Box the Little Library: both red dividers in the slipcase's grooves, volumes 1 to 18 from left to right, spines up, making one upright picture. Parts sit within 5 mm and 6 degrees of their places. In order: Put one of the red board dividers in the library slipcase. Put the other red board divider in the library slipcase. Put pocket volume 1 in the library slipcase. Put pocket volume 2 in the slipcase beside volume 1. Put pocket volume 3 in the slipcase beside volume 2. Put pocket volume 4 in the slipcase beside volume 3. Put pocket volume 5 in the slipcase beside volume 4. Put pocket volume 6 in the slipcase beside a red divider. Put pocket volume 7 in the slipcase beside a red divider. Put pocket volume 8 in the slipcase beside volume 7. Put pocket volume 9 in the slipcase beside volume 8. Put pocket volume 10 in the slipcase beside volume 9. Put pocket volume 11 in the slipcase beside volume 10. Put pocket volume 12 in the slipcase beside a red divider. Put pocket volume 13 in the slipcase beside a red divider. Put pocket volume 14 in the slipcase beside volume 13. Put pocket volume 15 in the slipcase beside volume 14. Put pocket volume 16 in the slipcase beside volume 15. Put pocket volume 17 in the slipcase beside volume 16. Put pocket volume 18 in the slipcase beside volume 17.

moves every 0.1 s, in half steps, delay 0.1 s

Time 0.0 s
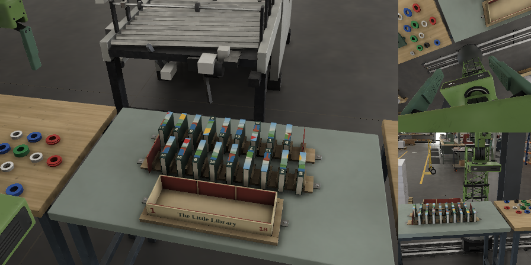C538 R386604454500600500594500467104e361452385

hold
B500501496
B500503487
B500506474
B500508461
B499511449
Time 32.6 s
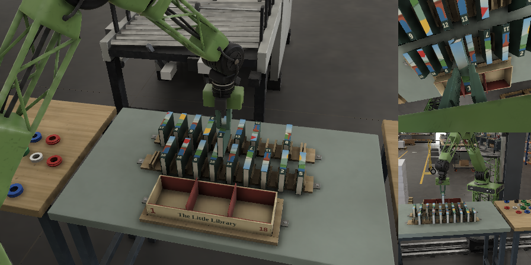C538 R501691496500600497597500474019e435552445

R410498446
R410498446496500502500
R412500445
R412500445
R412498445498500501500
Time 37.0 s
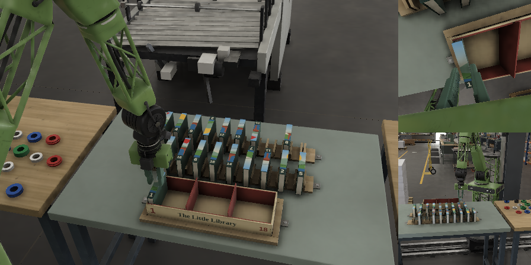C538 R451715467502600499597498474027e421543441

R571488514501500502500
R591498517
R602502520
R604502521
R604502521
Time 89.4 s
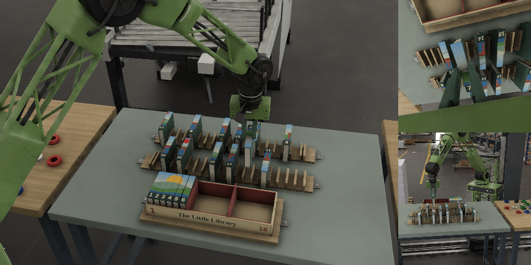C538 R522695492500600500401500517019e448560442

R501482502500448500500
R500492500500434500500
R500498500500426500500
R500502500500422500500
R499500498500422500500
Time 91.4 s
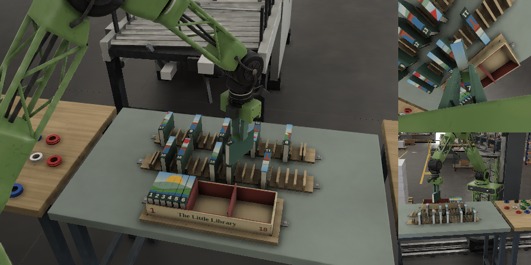C538 R514691486499600499571500430019e441553437

R421498438497464504500
R419498434496464505500
R423500437495464503500
R427500439496466502500
R438506447496472502500
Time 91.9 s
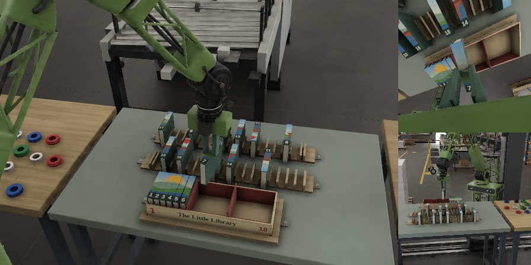C538 R490691467498600495592500462019e429542429

R452520462496480502500
R473526478496488502500
R488524490
R496516497500500500500
hold
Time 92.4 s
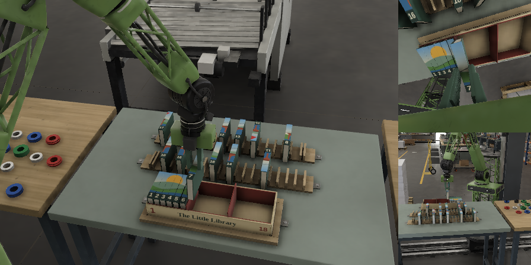C538 R481697460498600493597500475019e426539427

hold
hold
hold
R500500500
R500510500499500498500
R499520498
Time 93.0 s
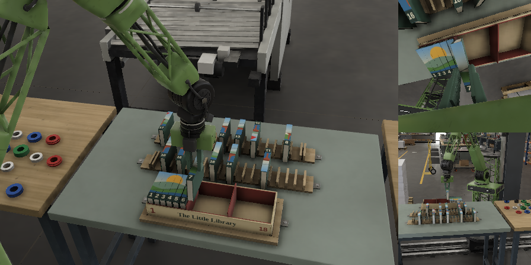C538 R481697460499600493597500474019e427540427

R500526500
R502528499
R501528502
R500526504
R499526503504500498500
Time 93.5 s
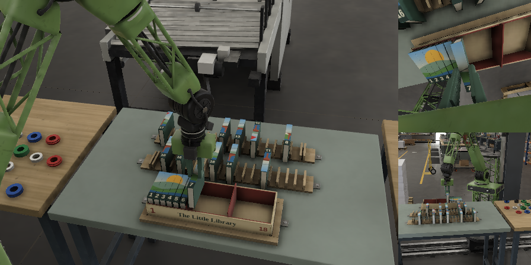C538 R481704460499600493597499474019e431543430

R498528496507500496500
R495530496510500497500
R495534498508500498500
R496534497
R497528499502500499500
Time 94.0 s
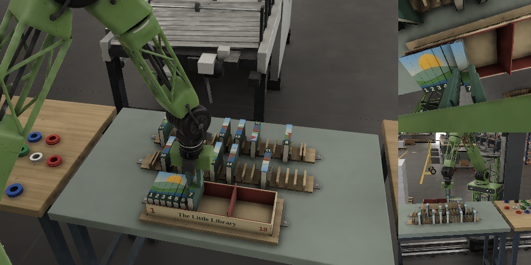C538 R480713460501600499597498474019e435547432

R500518500
R499510498
hold
hold
hold
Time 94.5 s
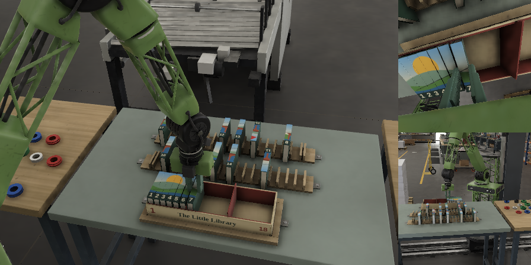C538 R480718459502600499597498474019e438549434

R500498500501500502510
R500498500501500502506
R500498500500500500500
hold
hold
R500498500
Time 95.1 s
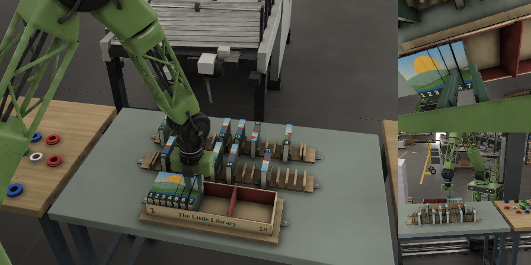C538 R480717459501600500597499474025e438549433

R500486500
R504474503500500500518
R516474514
R533482528
R555492543
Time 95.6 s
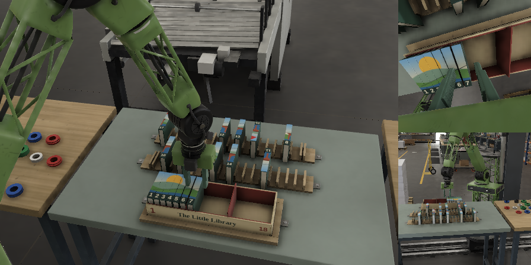C538 R483712462501600500597499474043e436547432

R573498556
R581502563
R582502565
R582500565
R581502566
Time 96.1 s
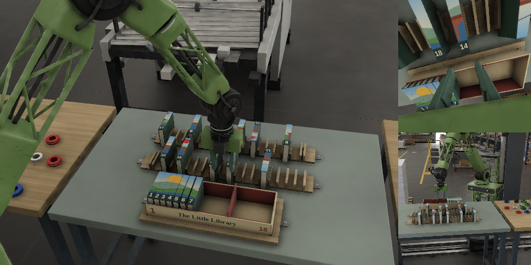C538 R504712477501600499597499474043e444555438

R581502566
R582502565
R582504565
R582502565
R582502565
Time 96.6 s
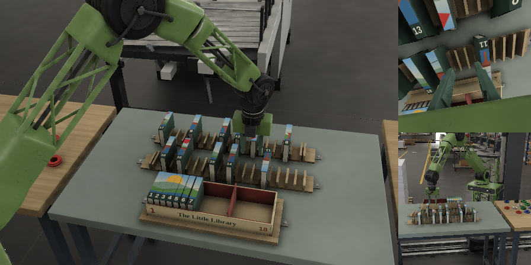C538 R527712495501600499597499474043e455569447

R582502565503500501500
R582502565
R581502563
R571502557
R559504546
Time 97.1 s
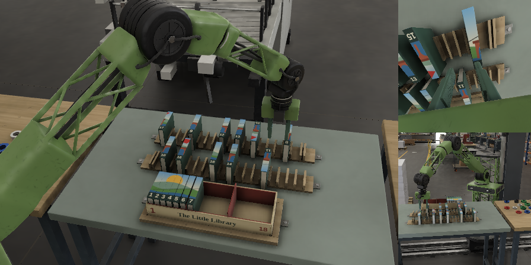C538 R549712513500600500597500474043e466588456

R539502531
R524500519
R512498510
hold
hold
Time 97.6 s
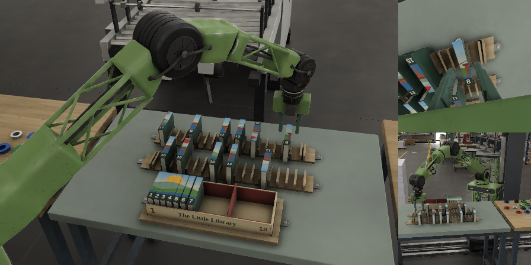C538 R558713519500600500597500474043e472599460

hold
hold
R500512500
R498524501
R498526501
R500520500498500501467
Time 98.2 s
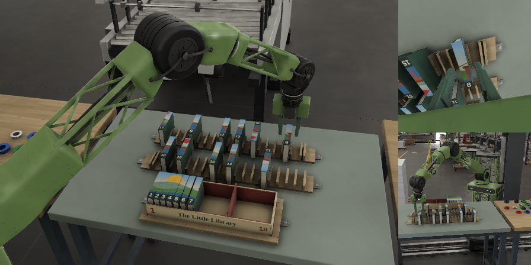C538 R557716519500600500597500474043e472600460

R500512500
R500506500500500500500
hold
hold
R501500502
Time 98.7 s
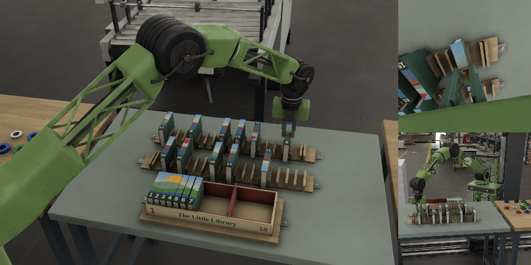C538 R557718519500600500597500474019e473602461

hold
hold
R500496500
R500486500
R500470500
R499442498
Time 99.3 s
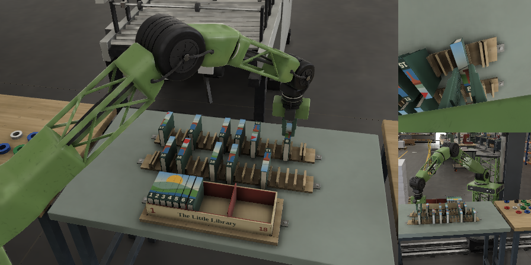C538 R557716519500600500597500474019e473601461

R499418498
R496408497
R493412495
R475436479
R457462462
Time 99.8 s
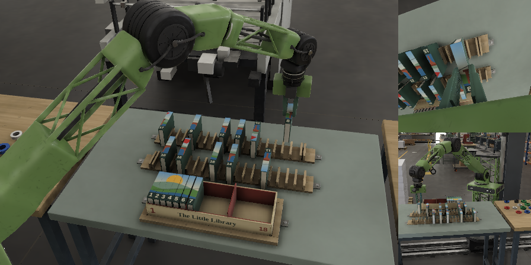C538 R556695518500600500597500474019e468591458

R439482446498500501500
R428494437496500502500
R421498433
R420498432496500502500
R420498432
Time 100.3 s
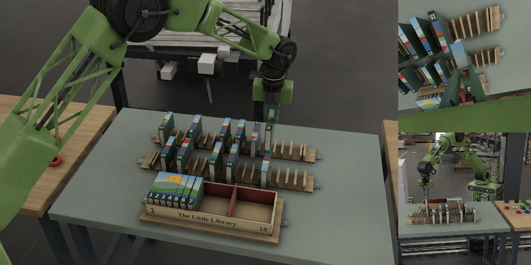C538 R537692502500600499597500474019e456571448

R423498432496500502500
R423498432
R421498433496500502500
R421498433
R421498433496500502500
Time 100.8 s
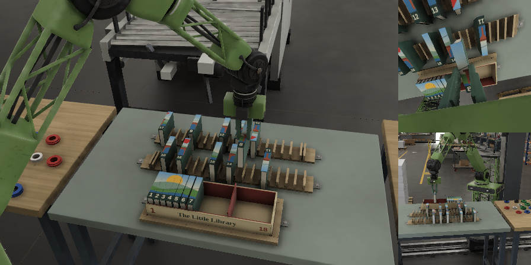C538 R515691483499600496597500474019e443555438

R423500432
R423500432
R426498433496500502500
R428500438
R443512453
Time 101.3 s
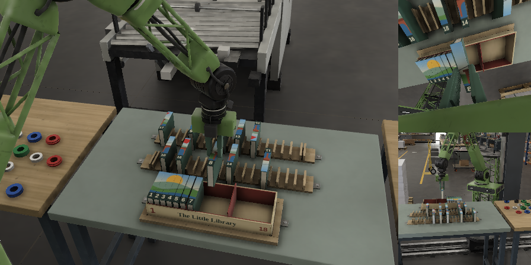C538 R493691465498600494597500474019e431542428

R461522466498500501500
R481528481
R494522492
R499512498
hold
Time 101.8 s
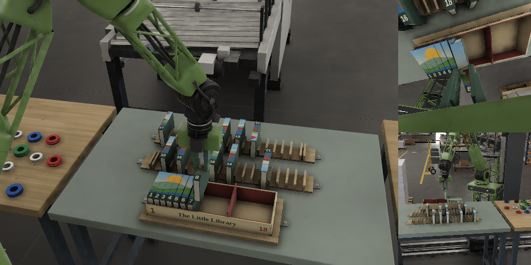C538 R486697458498600493597500474019e429540426

hold
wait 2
R500510500
R500520500
R502528499
R500528500
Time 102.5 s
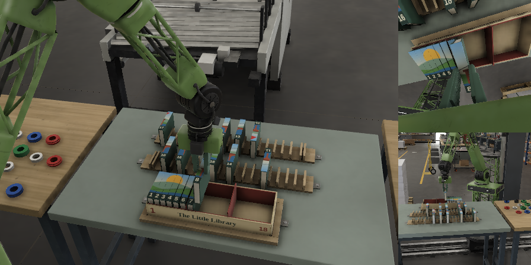C538 R486700459498600493597500474019e431542427

R499528503
R500526504
R500526500504500498500
R498528496507500496500
R495532496508500498500
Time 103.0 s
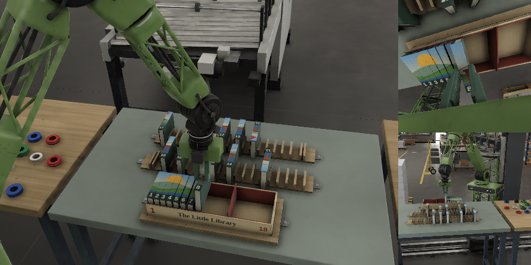C538 R486708459499600494597500474019e435546430

R495534498506500499500
R495532498504500500500
R497524499
R500516500502500499500
R498510501
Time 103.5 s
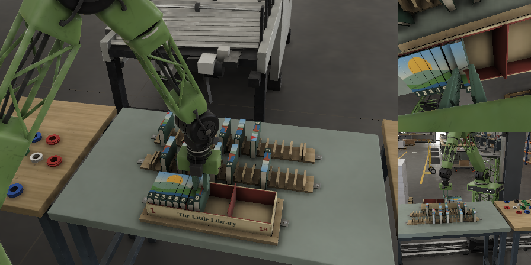C538 R485716458500600500597500474019e440550431

hold
R500502500
hold
hold
R500498500500500500510
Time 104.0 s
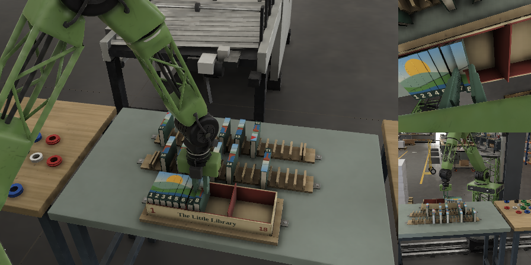C538 R485718458500600500597500474019e441551432

R500496500500500500506
hold
hold
hold
R500498500
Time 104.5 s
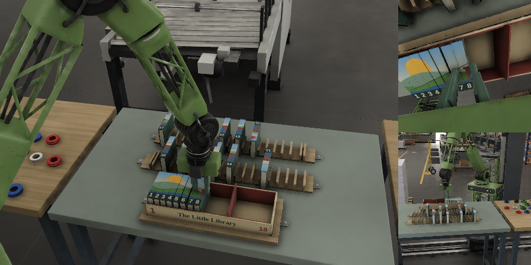C538 R485717458500600500597500474025e441550432

R500488500
R499476503500500500518
R498474517
R497480538
R496490565
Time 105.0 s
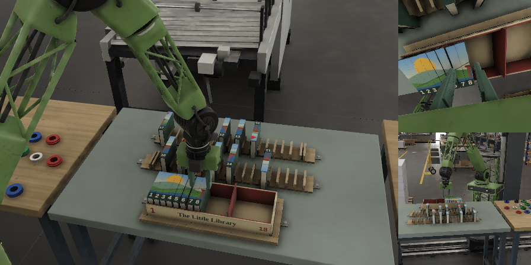C538 R484713460500600500597500474038e438548431

R493498585
R491502598
R490502600
R492502600
R492502600
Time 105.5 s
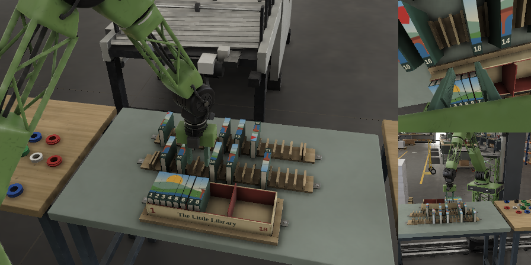C538 R483712486500600500597500474043e434551444

R492500600
R492502600
R492502600
R492502600
R492502600
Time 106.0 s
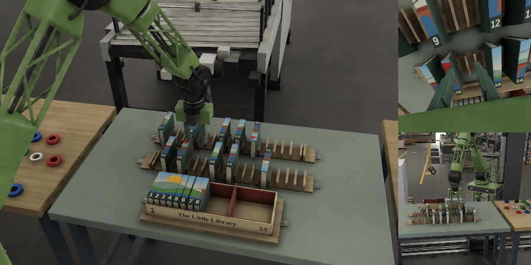C538 R481712514500600500597500474043e431559460

R491502598
R493502585
R497500570
R496500548
R497500529
